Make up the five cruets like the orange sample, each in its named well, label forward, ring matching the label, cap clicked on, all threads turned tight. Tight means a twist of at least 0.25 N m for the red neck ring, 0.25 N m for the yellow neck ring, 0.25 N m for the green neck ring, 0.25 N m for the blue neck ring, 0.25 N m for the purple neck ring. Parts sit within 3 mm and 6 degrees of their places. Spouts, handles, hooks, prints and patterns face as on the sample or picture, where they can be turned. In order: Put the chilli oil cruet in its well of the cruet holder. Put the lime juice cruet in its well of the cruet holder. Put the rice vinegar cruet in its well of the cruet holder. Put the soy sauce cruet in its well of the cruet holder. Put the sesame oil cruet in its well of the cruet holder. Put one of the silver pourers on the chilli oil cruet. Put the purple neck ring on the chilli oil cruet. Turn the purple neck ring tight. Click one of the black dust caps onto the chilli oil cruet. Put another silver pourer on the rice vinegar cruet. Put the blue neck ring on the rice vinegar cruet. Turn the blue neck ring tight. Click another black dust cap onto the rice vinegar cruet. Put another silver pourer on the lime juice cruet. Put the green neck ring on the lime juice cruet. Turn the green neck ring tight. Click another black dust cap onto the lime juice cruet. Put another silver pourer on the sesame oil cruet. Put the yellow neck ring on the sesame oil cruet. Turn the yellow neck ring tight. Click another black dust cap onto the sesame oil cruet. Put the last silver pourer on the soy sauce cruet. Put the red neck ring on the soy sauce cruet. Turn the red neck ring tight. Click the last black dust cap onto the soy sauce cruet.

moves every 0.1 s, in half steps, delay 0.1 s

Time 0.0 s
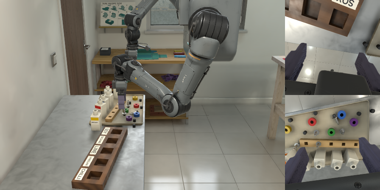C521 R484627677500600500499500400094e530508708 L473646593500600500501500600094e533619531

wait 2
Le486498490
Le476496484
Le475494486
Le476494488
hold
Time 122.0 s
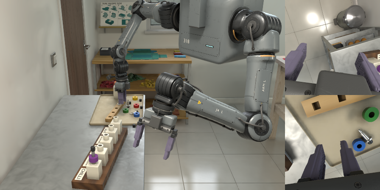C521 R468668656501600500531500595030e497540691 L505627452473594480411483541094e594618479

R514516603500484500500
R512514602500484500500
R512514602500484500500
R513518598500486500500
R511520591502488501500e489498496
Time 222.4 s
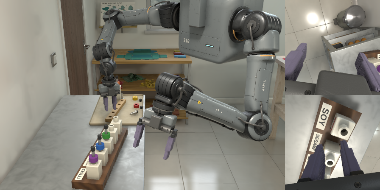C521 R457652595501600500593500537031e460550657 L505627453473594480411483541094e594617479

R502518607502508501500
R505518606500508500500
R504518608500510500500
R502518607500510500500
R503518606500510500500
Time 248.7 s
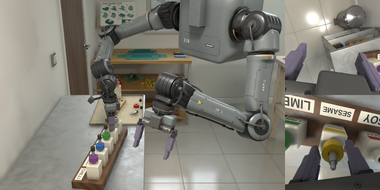C521 R460666573500600501468499595048e456568639 L505627453473594480411483541094e594617479

R500500500500398500500e493484496
R500500500498398499500
R500500500498398499500
R500500500500398500500
R501500498500398500500
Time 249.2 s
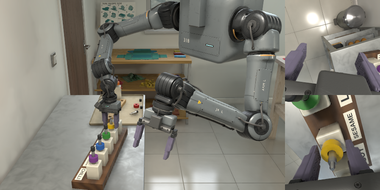C521 R460666573500600500403500525048e455565639 L505627453473594480411483541094e594617479

R500500500500400500500
R500500500500412500500
R500500500500430500500
R500500500500460500500e495490496
hold
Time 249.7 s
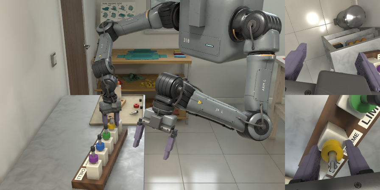C521 R460666573500600500415500448048e454563638 L505627453473594480411483541094e594617479

hold
R500500500500502500460
R500500500500500500460
R500500500500500500460
hold
R500500500500500500463
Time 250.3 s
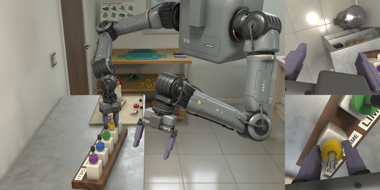C521 R460666573499600500416499446037e453562637 L505627453473594480411483541094e594617479

hold
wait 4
R500502500500516500500
R500506500500538500500
R500506500500566500500
R500506500500590500500
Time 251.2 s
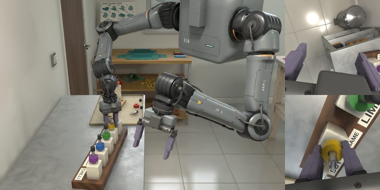C521 R460666573499600500409499458036e454562638 L505627453473594480411483541094e594617479

R500506500500600500500
R500506500500602500500
R500504500500604500500
R500504500500604500500e504508501
R500504500500602500500
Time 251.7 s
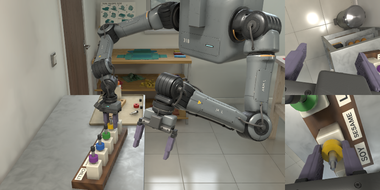C521 R460666573499600500412499547036e455566639 L505627453473594480411483541094e594617479

R500504500500602500500
R500504500498604499500
R500504500498604499500
R500504500500602500500
R501504498500602500500e503508503
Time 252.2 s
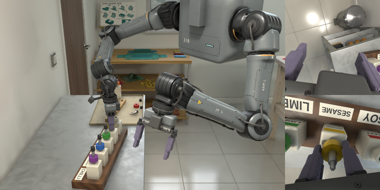C521 R460666573500600501490499600036e457569640 L505627453473594480411483541094e594617479

R500504500498602499500
R500504500498604499500
R500502500500604500500
R501502498500604500500
R500502500499602502500
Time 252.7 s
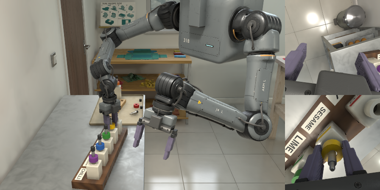C521 R460666573501600501577499564036e458571641 L505627453473594480411483541094e594617479

R498502499499602502500e503506503
R498502499500602500500
R498502499500602500500
R498502499499602502500
R498502499499600502500
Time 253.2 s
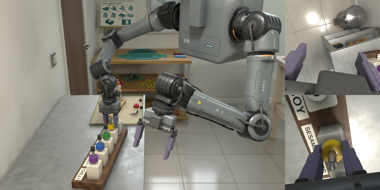C521 R460667573501600500596499471036e459574642 L505627453473594480411483541094e594618479

R498502499499588502500
R498502499500568500512
R498500499500538500500
R500500500501512503500
hold
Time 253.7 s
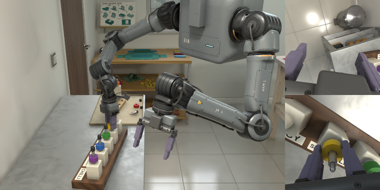C521 R460667573501600499554499416036e461576643 L505627453473594480411483541094e594618479

R501500498500500500500
hold
R500500500500498500500
R500500500500484500500e496492499
R500500500500464500500
